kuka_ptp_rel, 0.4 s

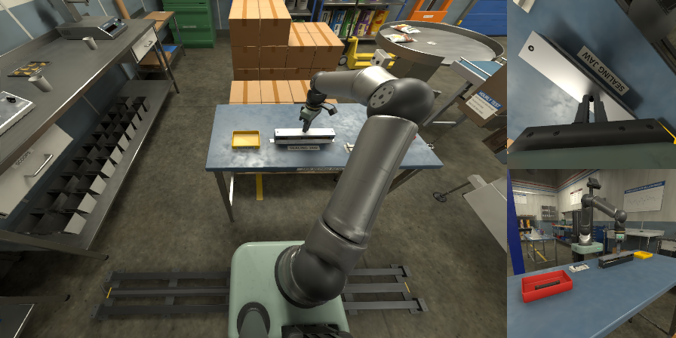R joints 34 44 36 81 -28 64 -40, 628 -119 80, 0 0 -100, -73 69 0, 8. Torso joints 491. Base. Camera 5 148 632, 58 -1 -81, -2 -100 0

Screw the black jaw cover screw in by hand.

PTP_REL {A1 -6.48, A2 -2.65, A3 -11.04, A4 0.15, A5 8.65, A6 -2.23, A7 44.36}
GRIP(0.1)
